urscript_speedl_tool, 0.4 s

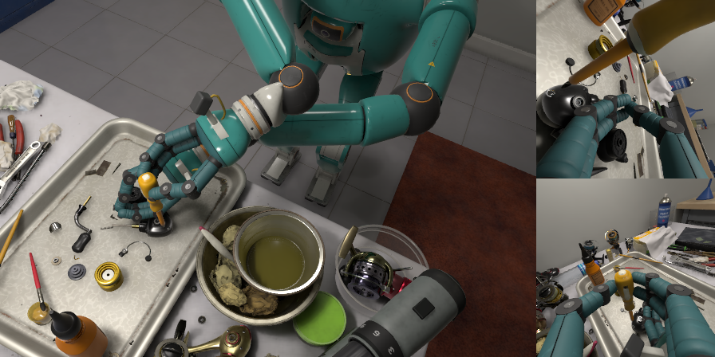R -114 475 323, -80 38 -47, -47 9 88, 17, tips 0 -18 145, 12 15 146, -12 17 146. L -181 593 349, -78 35 -51, -54 -80 27, 0, tips 0 7 145, 12 -1 145, -12 -2 146. Camera 1375, 8 81 58, 100 -9 0

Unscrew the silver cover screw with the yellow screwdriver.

speedl(in_tool([-0.008, 0.001, -0.013, 0.00, 0.00, 0.00]), a=5) # right
rq_move(252) # right
set_thumb([0.000, 0.000, 0.000]) # right
set_index([0.000, 0.000, 0.000]) # right
set_middle([0.000, 0.000, 0.000]) # right
speedl(in_tool([0.000, 0.000, 0.000, 0.00, 0.00, 0.00]), a=5) # left
rq_move(255) # left
set_thumb([0.000, 0.000, 0.000]) # left
set_index([0.000, 0.000, 0.000]) # left
set_middle([0.000, 0.000, 0.000]) # left
